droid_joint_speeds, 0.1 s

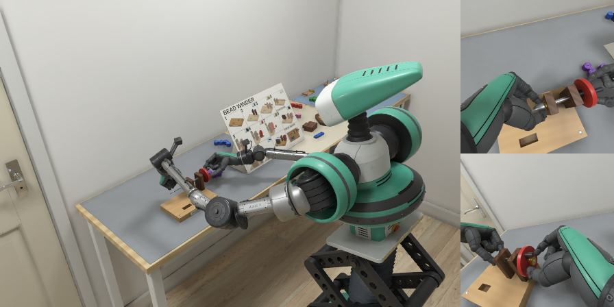R joints 54 12 -50 75 50 -22 52, 653 125 880, 10 89 -45, 98 -1 20, 13, tips 15 27 124, 15 67 126, 6 43 75, -10 40 66, -21 39 60. L joints 69 32 -30 59 66 -84 21, 657 248 878, -30 -50 -81, -94 0 34, 4, tips 16 -33 124, 16 -58 126, 7 -45 63, -10 -43 55, -22 -42 51. Torso joints 195. Base. Camera -470 1009 1773, 65 -58 -50, -69 -72 -6

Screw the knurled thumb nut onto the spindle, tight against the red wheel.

[0.00, 0.00, 0.00, 0.00, 0.00, 0.00, 0.00, 0.86, 0.000, 0.000, 0.000, 0.000, 0.000, 0.000, 0.000, 0.000, 0.000, 0.000, 0.000, 0.000, 0.000, 0.000, 0.000, 0.00, 0.00, 0.00, 0.00, 0.00, 0.00, 0.00, 1.00, 0.000, 0.000, 0.000, 0.000, 0.000, 0.000, 0.000, 0.000, 0.000, 0.000, 0.000, 0.000, 0.000, 0.000, 0.000, 0.000, 0.000, 0.000, 0.00]
